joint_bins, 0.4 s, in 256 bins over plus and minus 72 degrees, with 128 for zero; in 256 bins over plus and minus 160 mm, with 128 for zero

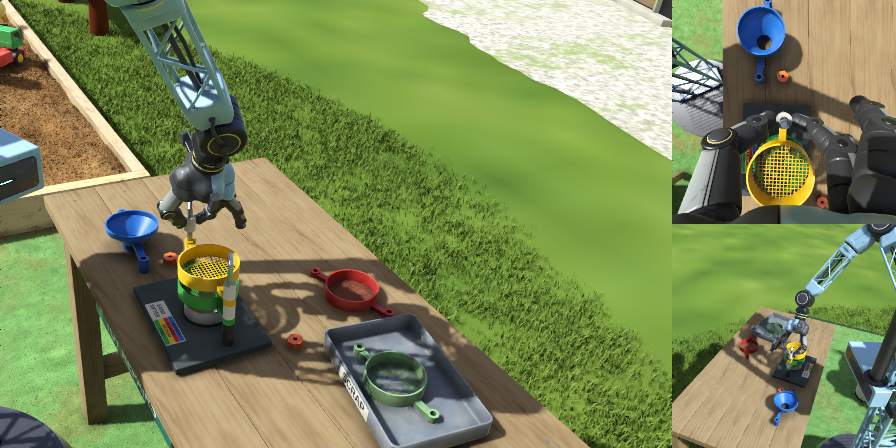R joints -12 45 43 123 -9 29 -8, 309 449 941, -39 19 -90, 44 90 0, 14, tips 0 -20 175, 30 94 176, 0 18 177, -30 96 176. Torso joints 584. Base. Camera 1096 -392 1652, -41 75 -52, 83 54 12

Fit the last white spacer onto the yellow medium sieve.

126 132 125 127 126 125 128 0 128 128 128 128 128 128 128 128 128 128 128 128 128 128 128 128
